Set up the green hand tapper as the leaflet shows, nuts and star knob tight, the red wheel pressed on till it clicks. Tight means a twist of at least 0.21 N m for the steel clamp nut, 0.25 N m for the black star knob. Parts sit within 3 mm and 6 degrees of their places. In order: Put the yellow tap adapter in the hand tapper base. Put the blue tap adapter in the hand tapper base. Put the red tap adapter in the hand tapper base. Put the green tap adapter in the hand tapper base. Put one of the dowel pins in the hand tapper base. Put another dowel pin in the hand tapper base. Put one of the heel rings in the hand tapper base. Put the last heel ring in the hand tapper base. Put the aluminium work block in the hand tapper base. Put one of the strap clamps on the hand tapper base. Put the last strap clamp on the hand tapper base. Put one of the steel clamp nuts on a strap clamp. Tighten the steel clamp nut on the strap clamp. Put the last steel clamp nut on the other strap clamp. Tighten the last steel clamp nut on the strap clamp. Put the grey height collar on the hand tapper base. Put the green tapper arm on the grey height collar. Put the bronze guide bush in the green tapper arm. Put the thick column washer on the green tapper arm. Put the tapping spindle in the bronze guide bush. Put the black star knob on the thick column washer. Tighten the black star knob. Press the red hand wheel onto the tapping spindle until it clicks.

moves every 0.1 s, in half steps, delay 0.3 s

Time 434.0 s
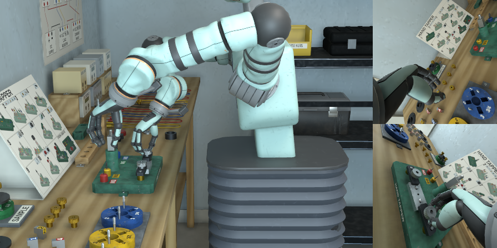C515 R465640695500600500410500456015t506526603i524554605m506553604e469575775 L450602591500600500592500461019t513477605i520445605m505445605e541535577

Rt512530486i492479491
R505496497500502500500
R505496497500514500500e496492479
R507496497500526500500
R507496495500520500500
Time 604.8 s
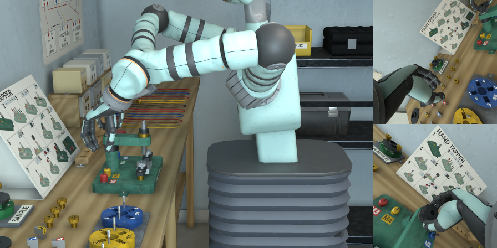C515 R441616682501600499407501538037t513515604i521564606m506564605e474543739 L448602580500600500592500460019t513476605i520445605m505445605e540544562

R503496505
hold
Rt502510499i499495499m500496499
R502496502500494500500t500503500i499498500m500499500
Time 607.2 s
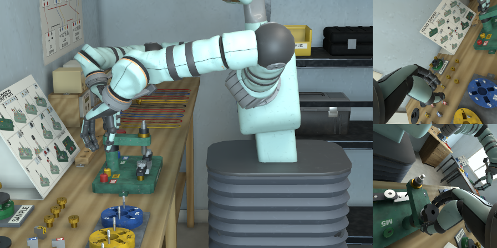C515 R440616682500600500567500426050t512508605i520571606m505570605e467578752 L448602580500600500592500460019t513476605i520445605m505445605e541544562

R503498505
hold
hold
Rt500504500i500496500m500495500
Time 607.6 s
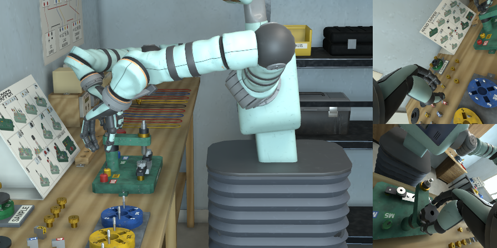C515 R441615682500600500579500439050t512508605i520571606m505570605e467579749 L448602580500600500592500460019t513476605i520445605m505445605e541544562

hold
Rt500504500i500496500m500495500
Rt500504500i500495500m500495500
Rt500504500i500495500m500499500
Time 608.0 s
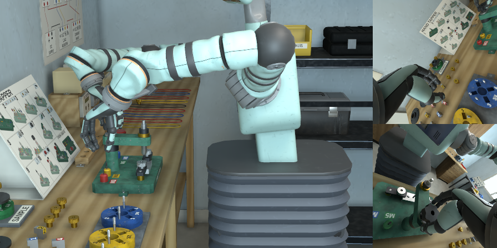C515 R441616682500600500579500439047t513509605i520569606m505568605e467578749 L448602580500600500592500460019t513476605i520445605m505445605e541544562

Rt500504500i500494500
Rt500502499i500498499m500498499
Rt501506499i500497499m500495499
Rt501508499i500496499m500494499
hold
R502496502500524500500t500509499i499494500m500494499
R502496502502566502500
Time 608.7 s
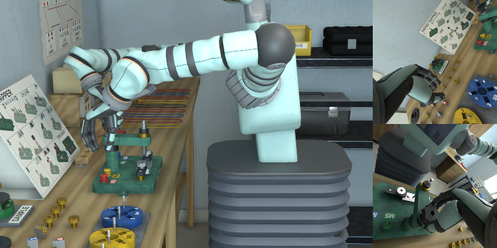C515 R441616682500600500579500439038t513514604i520565605m505565605e467579749 L448602580500600500592500460019t513476605i520445605m505445605e541544562

R503498505502594502500t501510498i499493499m500493498
R503498505498604502500t501511498
R501498504498606502500t502512498m500492498
R501498504498606502500i499493499
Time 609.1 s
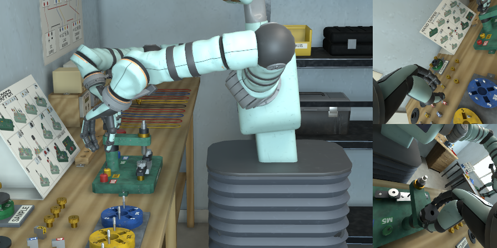C515 R441616682500600502546502411038t512514604i520564606m506564605e468580760 L449602580500600500592500460019t513476605i520445605m505445605e541544562

R501496504498604502500
R504496503498604500500i499492499
R504498503500606500500
R504498503500606502500
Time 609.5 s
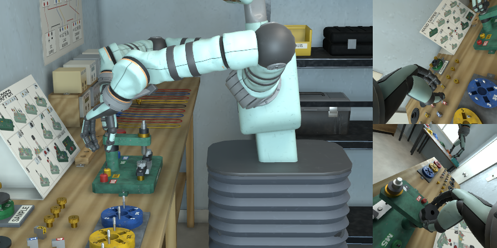C515 R441616682500600502477502403037t513515604i520564605m506564605e471575771 L449602580500600500592500460019t513476605i520445605m505445605e541544562

R504496503500606502500
R504496503500606502500
R504498503502606502500
R502496502502606502500
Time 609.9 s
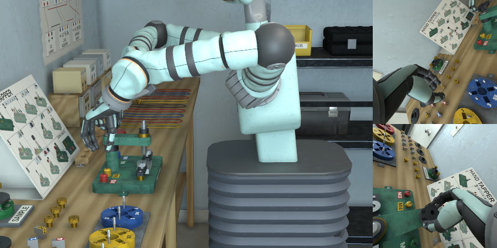C515 R441616682501600500409501459037t513514604i521564605m506564605e471558765 L448602580500600500592500460019t513476605i520445605m505445605e540544562

R502496502502606500500
R504496503502606500500
R504496503502582502500
R504496503502538502500
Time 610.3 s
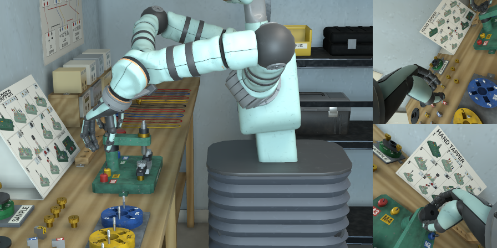C515 R441616682501600500407501538037t513514604i521563605m506563605e472546743 L448602580500600500592500460019t513476605i520445605m505445605e540544562

hold
hold
hold
R502496502502494500500t501507499i499497499m500497499
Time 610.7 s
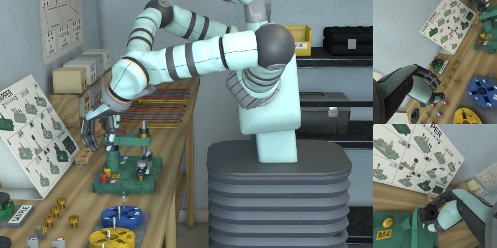C515 R441616682500600500427500569037t513514604i520563605m506563605e475541732 L448602580500600500592500460019t513476605i520445605m505445605e540544562

R502496500502482500500t499500500i500501500m500501500
R502496502500448500500t499499500
R502498502498414500500t499498500i500501500m500502500
R504498503498400500500t500498500i500502500m500502500
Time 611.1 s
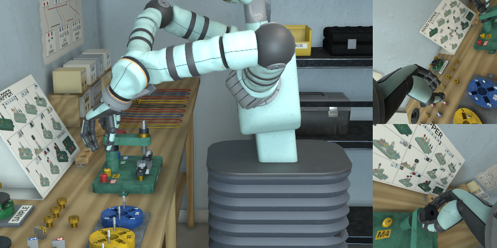C515 R441616682500600501423499564038t513513604i520564605m506564605e475542733 L448602580500600500592500460019t513476605i520445605m505445605e541544562

R504498503500398500500t500497500i500503500m500503500
R502498502500396500500t500496500i500505500m500505500
R502498502498396498500t500498500m500504500
R504498503498398498500
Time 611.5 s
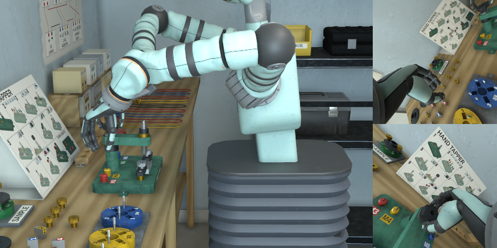C515 R441616682500600501400500497043t513511604i520566605m506567605e471551754 L448602581500600500592500460019t513476605i520445605m505445605e541544562

R502498502498396500500
R502498502498396500500
R502498502498398498500e498560510
R500496500498398498500
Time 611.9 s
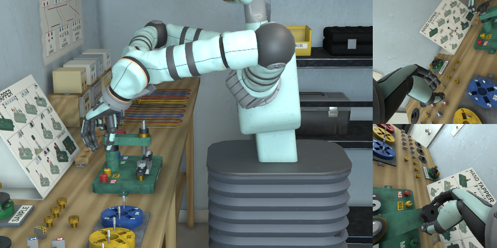C515 R441616682500600502433501426049t513508604i520570605m506570605e471564771 L448602581500600500592500460019t513476605i520445605m505445605e541544562

R500498500498398498500
R502498500498398498500
R504496499498396498500
R504496499500396498500
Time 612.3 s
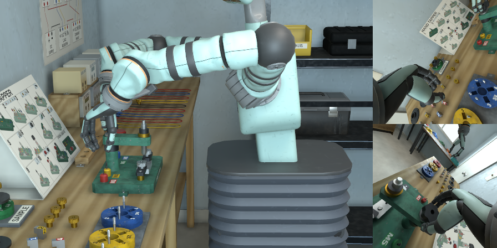C515 R440616682499600502505502400049t513509604i520570605m506570605e470576769 L448602581500600500592500460019t513476605i520445605m505445605e541544562

R504496499500404498500
R504496501500440498500
R504498501
hold
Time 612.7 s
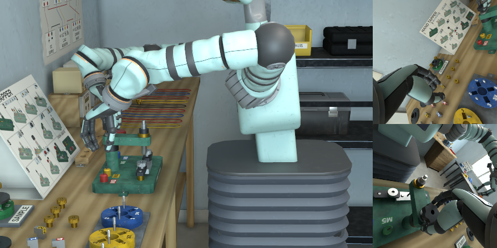C515 R440616682500600500574500432049t513509604i520570605m506570605e467579751 L448602580500600500592500460019t513476605i520445605m505445605e541544562

hold
Rt500504500i500497500m500497500
Rt500506500i500495500m500495500
hold
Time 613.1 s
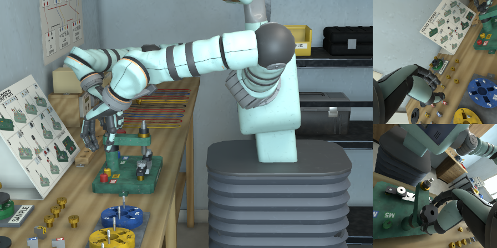C515 R441616682500600500579500439049t513509604i520570605m506570605e467578749 L448602581500600500592500460019t513476605i520445605m505445605e541544562

Rt500505500i500495500m500495500
Rt500499500i500495500m500495500
Ri500499500m500497500
Rt500504499i499498499
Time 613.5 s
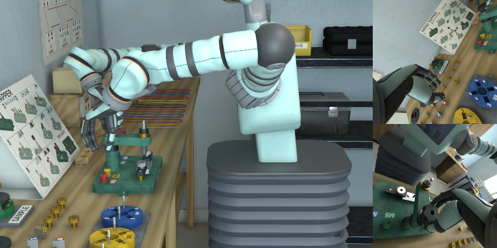C515 R441616682500600500579500439040t513513605i520565606m506565606e467578748 L448602580500600500592500460019t513476605i520445605m505445605e541544562

Rt501511499i499497500m500497499
R501496504500506500500t501514498i499494499m499494498
R504496503500544500500t501512498
R504498503500586502500i499492499m500492498
R503496505500602502500t501512498
R503496505500604502500
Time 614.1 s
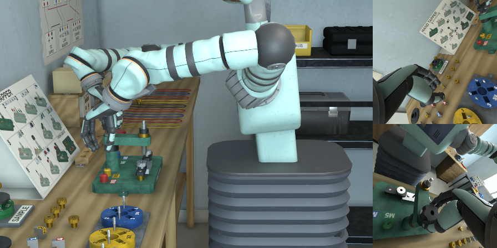C515 R440616682500600501575500433038t513514604i520565605m505565605e467579753 L448602580500600500592500460019t513476605i520445605m505445605e541544562

R502498502498606502500e517462564
R502498502498606502500
R504496503498604502500
R504496503498604500500
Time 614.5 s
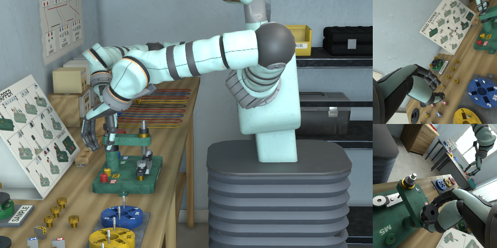C515 R441616682500600502507502400037t512514604i520564605m506564605e470575770 L449602580500600500592500460019t513476605i520445605m505445605e541544562

R504498503498606500500
R504498503500606502500
R504496501500606502500
R502496500500606502500
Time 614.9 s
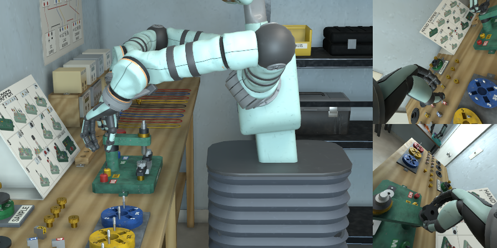C515 R441616682501600501433502426037t512514604i520564605m506564605e471561770 L448602580500600500592500460019t513476605i520445605m505445605e541544562

R502496502502606502500
R502496502504606503500
R502496502502606502500
R502496502502598502500
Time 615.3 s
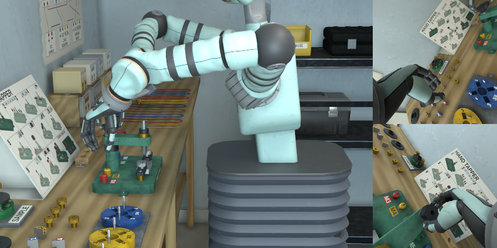C515 R441616682501600500400501498037t512514604i520564605m506564605e471548751 L448602581500600500592500460019t513476605i520445605m505445605e541544562

R502496502502560502500
hold
R502496502502504500500
hold
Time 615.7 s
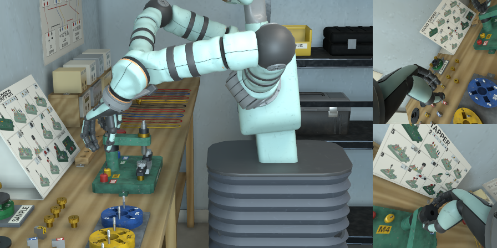C515 R441616682500600500424500565037t512514604i520563605m506564605e476540732 L449602580500600500592500460019t513476605i520445605m505445605e540544562

hold
R504496503500494500500t502510499i500496499m499496499
R503496505500482500500t501503500i500498500m500498500
R501496504500448500500t500499500i500501500m500501500e482520554
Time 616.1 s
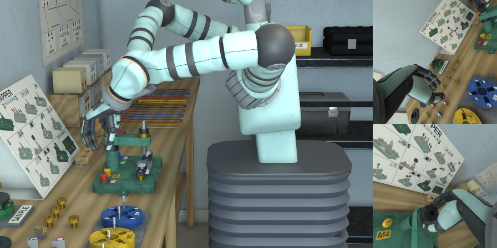C515 R441616682500600501427499569037t512513604i520563605m506563605e476540730 L448602581500600500592500460019t513476605i520445605m505445605e541544562

R502498502500414500500t499499500i500501500
R504498503498400500500t499498500i500502500m500502500
R504498503498396500500t499498500i500502500m500503500
R502498502498396500500t499495500i500505500m500506500
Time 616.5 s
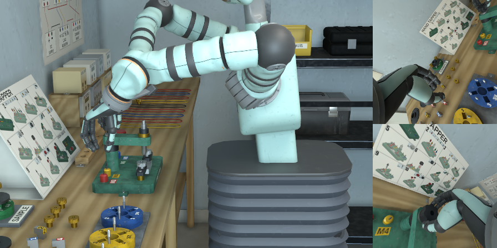C515 R441616682500600501415499553039t513512604i520564606m505564606e474542737 L448602580500600500592500460019t513476605i520445605m505445605e541544562

R504498503500396498500t500497500m500505500
R504498503500398500500
R502498500498398500500t501500500m500501500
R502498502498396498500
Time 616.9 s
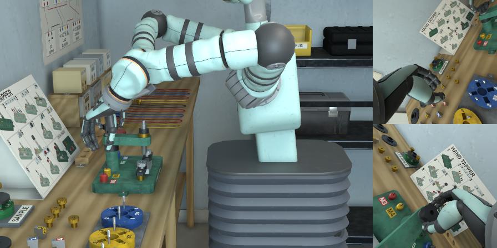C515 R441616682500600501405501467047t512509604i520568606m505569606e471557764 L448602581500600500592500460019t513476605i520445605m505445605e541544562

R500496502498396498500
R500496502496396497500
R502498500496396497500
R502498498498396498500
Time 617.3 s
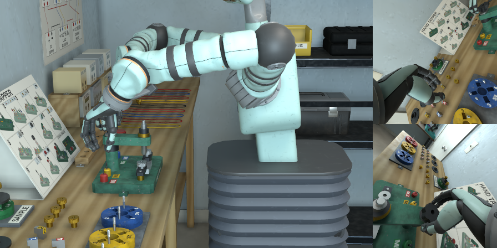C515 R441616682500600503448502415050t513508604i520570606m505570606e472566772 L449602581500600500592500460019t513476605i520445605m505445605e541544562

R504498499498396498500
R504496499500398498500
R504496501500404498500
R504496501500440500500
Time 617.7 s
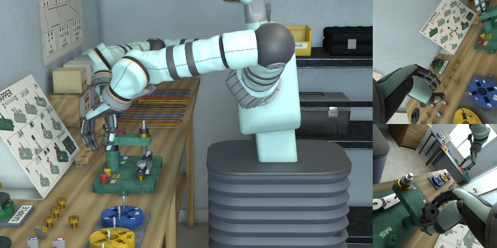C515 R440616682499600501535501406049t513508604i520570606m505570606e468578762 L448602581500600500592500460019t513476605i520445605m505445605e541544562

R504496501500480500500
hold
hold
Rt500503500i500498500m500497500
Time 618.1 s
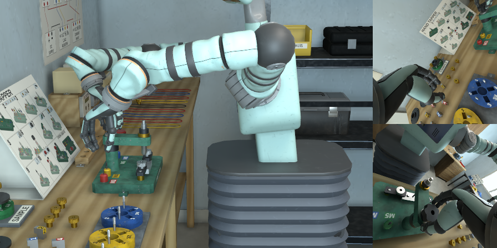C515 R440616682500600500579500439049t513508604i520570606m505570606e467578749 L448602580500600500592500460019t513476605i520445605m505445605e541544562

Rt500505500i500495500m500495500
Rt500505500m500495500
Rt500505500i500495500m500495500
Rt500504500i500495500m500499500
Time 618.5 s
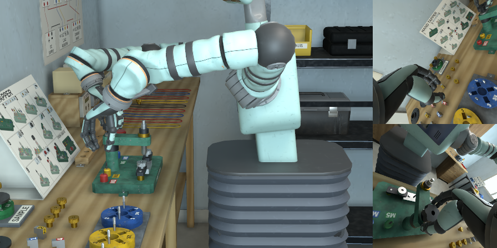C515 R441616682500600500579500439048t513509604i520570606m505569606e467577749 L448602581500600500592500460019t513476605i520445605m505445605e541544562

Rt500504500i500494500
Rt500502500i500498500m500497499
Rt500507499i499497499m500494498
R502498502500506500500t501508499i499496499
R502498502500544500500m500495499
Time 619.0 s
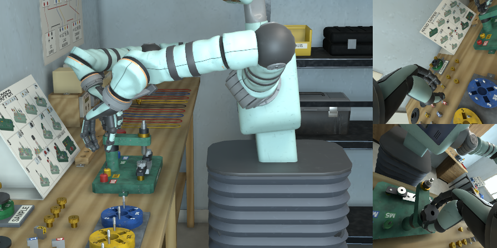C515 R441616682500600501579500439039t513514605i520565606m505566606e467577749 L448602580500600500592500460019t513476605i520445605m505445605e541544562

R502498502500584502500t501508499i500495499m500494499
R501496504500602502500t500510498i500494499
R501498504500606502500t500511498m499493499
R502498502498606502500t501512498i499493499m499492498e519478564
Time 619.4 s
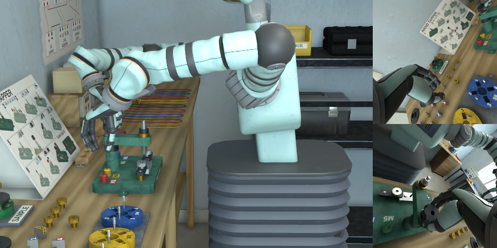C515 R441616682500600501555501416038t513514605i520564605m506565605e468578758 L448602580500600500592500460019t513476605i520445605m505445605e541544562

R502496502498606502500t501511498
R501496504498604502500
R502498502498604502500
R502498502498606502500
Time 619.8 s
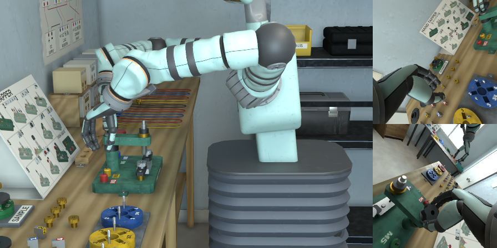C515 R441616682500600502476502403037t513515604i521564605m505565605e471572772 L449602580500600500592500460019t513476605i520445605m505445605e540544562

R501496504498606502500
R501496504500604502500
R502496502502604502500
R502496502500606502500
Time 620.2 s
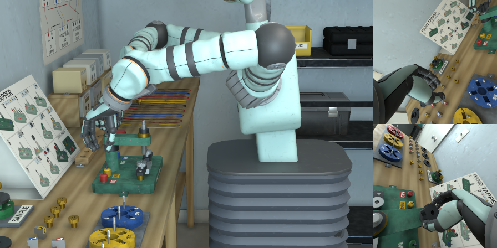C515 R441616682500600500414501450037t514515604i521564605m505564605e471559767 L448602580500600500592500460019t513476605i520445605m505445605e540544562

R501496504500606502500t498512498m500494499
R501496504502606502500
R503496505502598502500
R504496503500560502500
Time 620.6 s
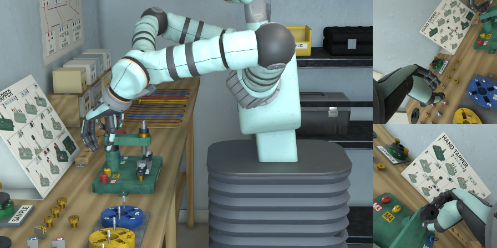C515 R441616682500600500404500528037t514514604i521563605m505564605e472546746 L448602580500600500592500460019t513476605i520445605m505445605e540544562

hold
hold
R503496505
Rt500510499i499496500m500496499
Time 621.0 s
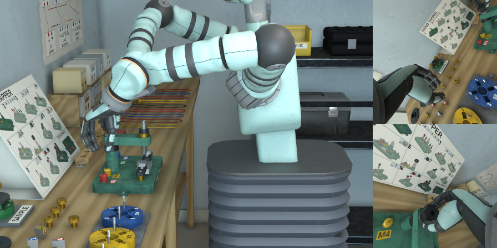C515 R440616682500600501427499569037t512514604i521563605m505564605e476541732 L448602580500600500592500460019t513476605i520445605m505445605e540544562

R504496503500494500500t500503500i500499500m500499500
R503496505500482500500t500499500i500501500m500501500
R503498505500448500500i500501500m500501500
R504498503500412498500t499499500i500502500m500502500
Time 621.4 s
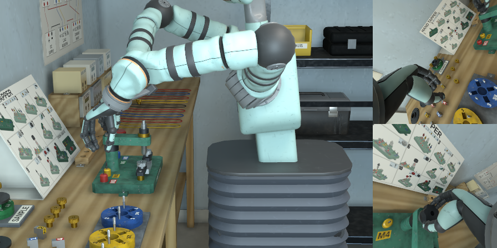C515 R441616682500600501426499567038t513513604i521563605m506564605e475541732 L448602580500600500592500460019t513476605i520445605m505445605e541544562

R504498503498398498500t499498500i500503500m500503500
R504498503498394500500t499496500i500505500m500505500
R502498500498394500500t500497500i500505500
R502496500498396500500i500503500
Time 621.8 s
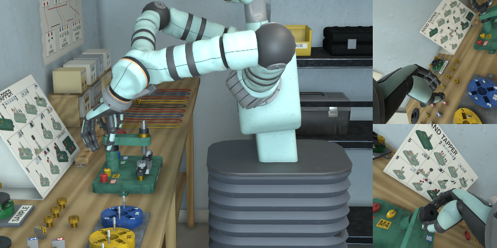C515 R441616682500600501402500518042t513511605i521566605m505566606e472547748 L449602581500600500592500460019t513476605i520445605m505445605e540544562

R504496501498394500500
R502496500498394500500
R500496502496394499500i499500500
R499496504496396499500
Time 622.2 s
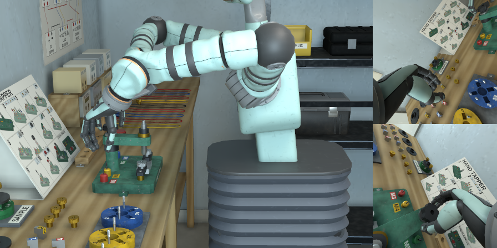C515 R441616682501600502419502442049t513508605i521570605m505570605e471561768 L448602581500600500592500460019t513476605i520445605m505445605e541544562

R500496502496396501500
R502496500496396499500
R502496500498396500500
R502496500498396500500
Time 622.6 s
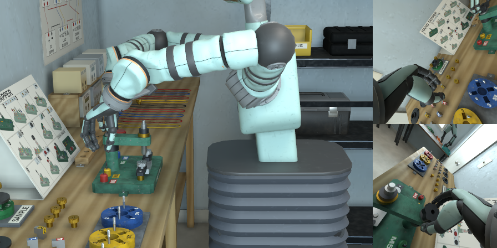C515 R441616682500600502485502401049t513508605i520570605m505570605e471572772 L448602581500600500592500460019t513476605i520445605m505445605e541544562

R502496500498396500500
R502496500500404500500
R502496502500440500500
hold
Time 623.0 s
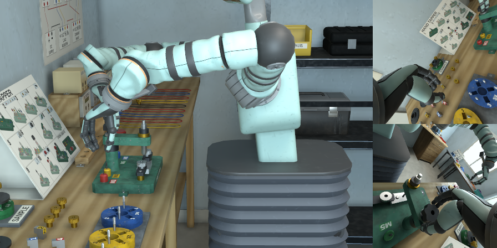C515 R441616682500600501552501415049t513508605i520570605m505570605e468578761 L448602580500600500592500460019t513476605i520445605m505445605e541544562

R503498505
R503498505500500502500
hold
Rt500503500i500498500m500497500
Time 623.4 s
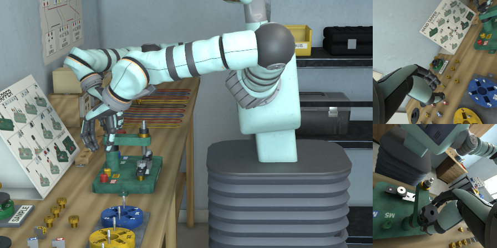C515 R441616682500600500579500439049t513508605i520570605m505570605e467578749 L448602580500600500592500460019t513476605i520445605m505445605e541544562

Rt500505500i500495500m500495500
Rm500495500
Rt500505500i500495500m500495500
Rt500504500i500495500m500494500
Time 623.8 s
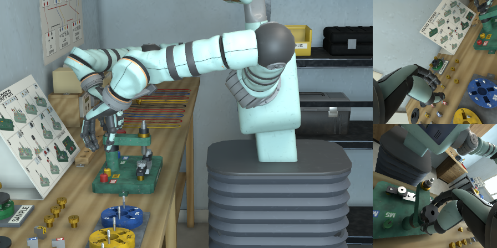C515 R440616682500600500579500439045t513510605i520568605m505568606e467578749 L448602580500600500592500460019t513476605i520445605m505445605e541544562

Rt500504500i501500500m500499500
Ri500498500m500498499
Rt500508499i500496499m500496498
R504498503500508500500t501512498i499493499m500493498
R504498503502544500500
R502496502500584500500t501510498m500493498
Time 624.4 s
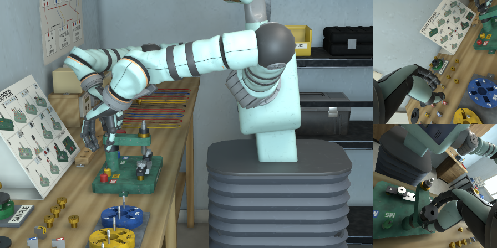C515 R441616682500600500579500439039t513513605i520565606m505565606e467578749 L448602580500600500592500460019t513476605i520445605m505445605e541544562

R502496502498602502500t501511498i499494499m499492498
R501498504498604502500t501512498i499493499
R501498504498604502500
R502496502500606502500
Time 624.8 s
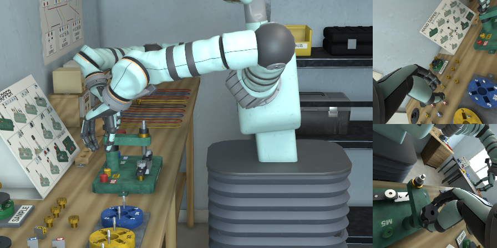C515 R441616682500600501536502407037t513514604i520564605m506565605e469579763 L449602581500600500592500460019t513476605i520445605m505445605e541544562

R502496502498606500500
R502498502498604500500
R504498503500604502500
R504496503500606502500
